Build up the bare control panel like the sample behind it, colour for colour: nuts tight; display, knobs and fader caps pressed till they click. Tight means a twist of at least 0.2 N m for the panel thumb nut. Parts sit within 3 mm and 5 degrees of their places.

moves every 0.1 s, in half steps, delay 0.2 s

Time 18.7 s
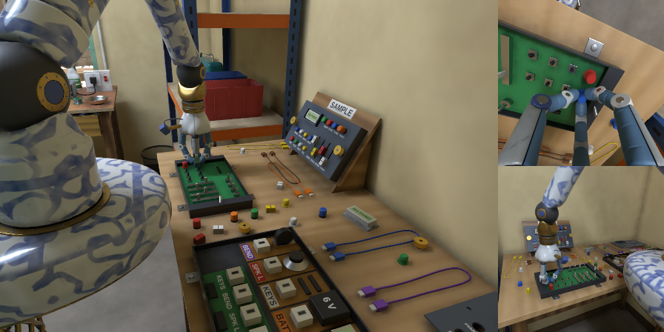C526 R463597466500600500484500599009t500488646i512507646m489506646e446469421

hold
Rt500507496i490496495m509494495
Rt500502499i497498499m503498499
Rt500499500i501500500m500501500
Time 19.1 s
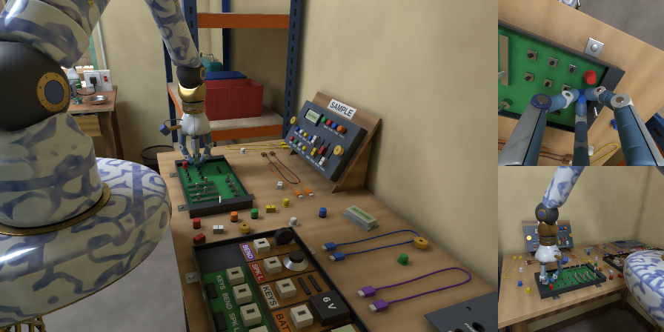C526 R463598466500600500484500599009t500488646i512507646m489506646e446470421

Rt500499500m499501500
Rt500498500i501501500m499501500
Rt500498500i502501500m498501500
Rt500497500i503501500m497502500
hold
Rt500497500i501501500
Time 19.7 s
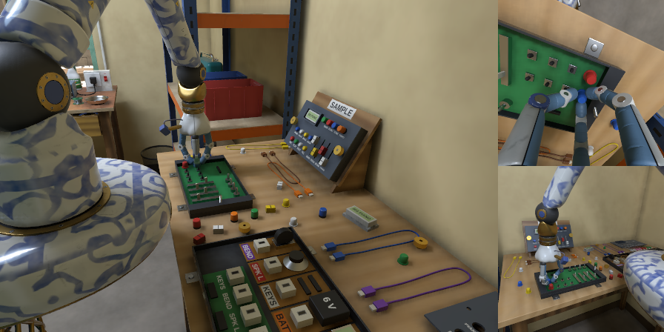C526 R463598466500600500484500599015t500485646i514508646m487507646e446470421

Rm499501500
R500496500t500497500i501501500m498501500e494498501
R502476499e491486491
R507458492e496474477
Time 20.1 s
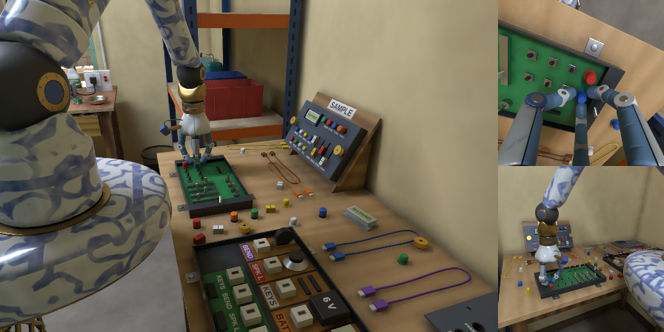C526 R463598466500600500484500599020t500482646i516509646m485509646e446470421

R538458468e516468467
R574470441500502500500e537470459
R594484425498504501500
R601494417498504501500
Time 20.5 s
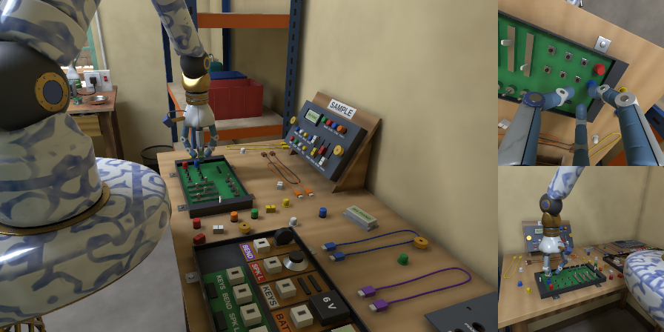C526 R469590461500600500484500599023t500480646i517510646m483510646e446465416

R605500416500504500500
R607500415
R605500416499502498500
R604500414499504498500
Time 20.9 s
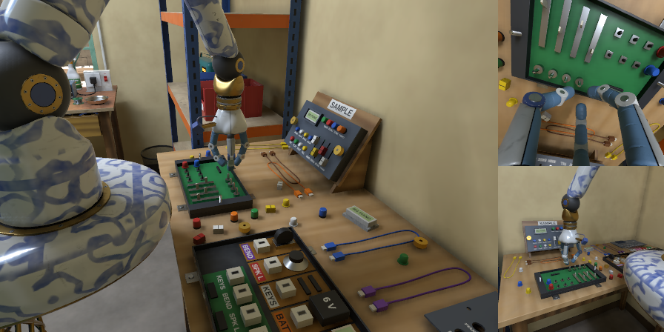C526 R491589443500600500487500599024t500480646i517510646m483510646e459461407

R604500414
R603498417498504501500
R603498417e551516462
R604500414499504498500
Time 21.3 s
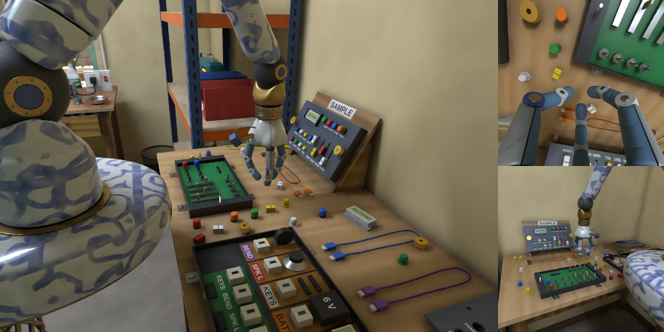C526 R514589425500600500489500599024t500480646i517510646m483510646e472462396

R604500414
R604500414499502498500
R605500416499504498500
R603500417
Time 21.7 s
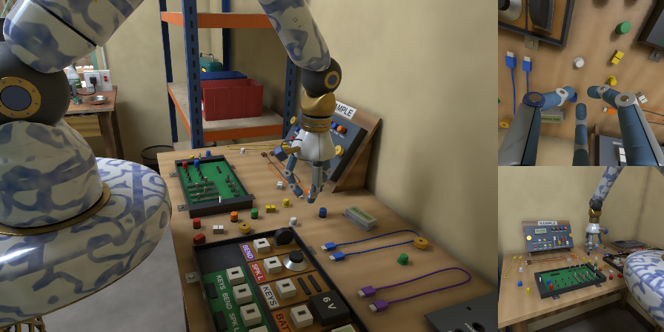C526 R537589406500600500492500600024t500480646i517510646m483510646e484466387

R602498415500504500500
R602500415
R599504418501504497500
R588510428
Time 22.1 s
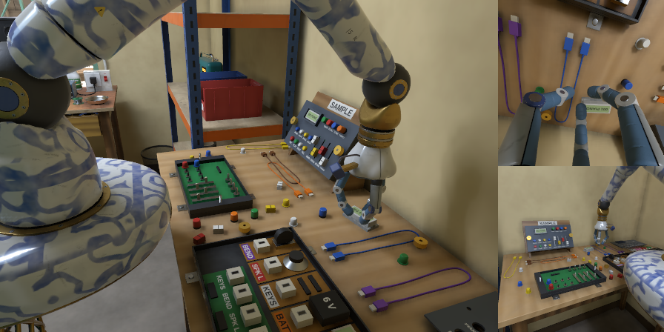C526 R559589387499600500494500600024t500480646i517510646m483510646e495475376

R558524452499504498500
R526536480
R507526497
hold
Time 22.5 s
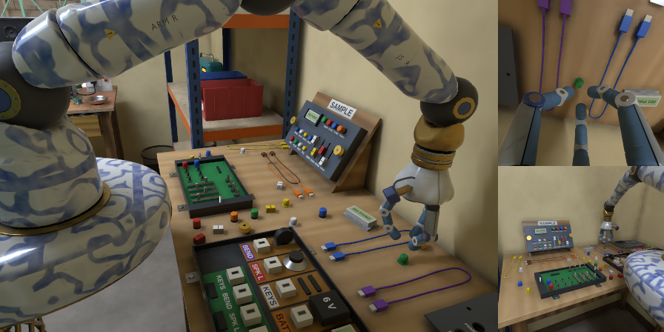C526 R575593374499600500497500600024t500480646i517510646m483510646e505488368

hold
hold
R500500500
R500502500
R497512499
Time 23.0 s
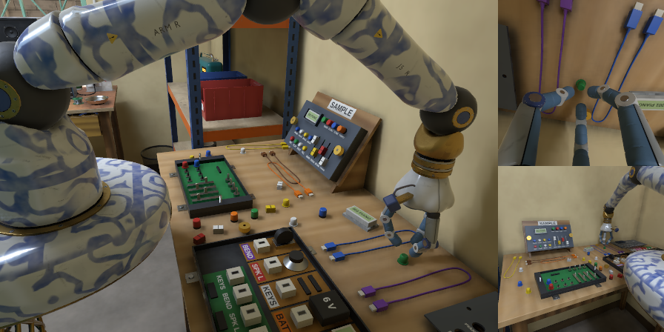C526 R575595374500600500497500600024t500480646i517510646m483510646e506491368

R493524499
R493530499
R497528499t500502500i498499500m502499500
R500516500t500504500i496498500m504498500
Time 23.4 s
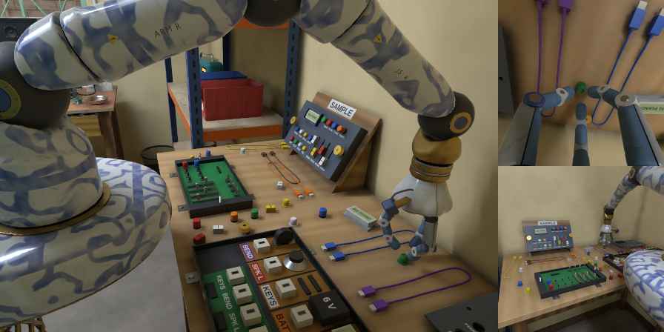C526 R575598374500600500497500600024t500480646i517510646m483510646e506492367

Rt500504500
Rt500504500i496498500m504498500
Rt500504500i496498500m504498500
Rt500501499i498499499m502498499
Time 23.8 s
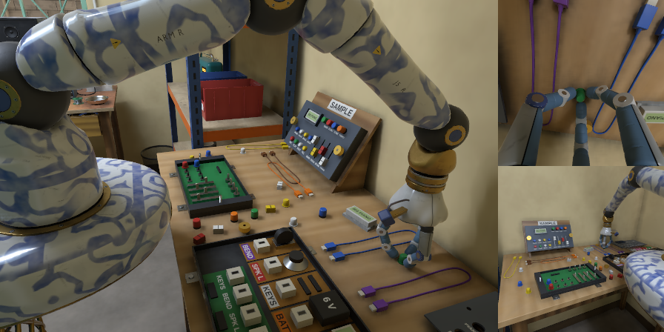C526 R574602374500600500497500600017t500483646i515508646m486508646e507494368

Rt500505497i493496496m507496496
R500500500t500509496i488493493m512493493
R500496500t500510496i488493493m512493493e499498507
R500478500
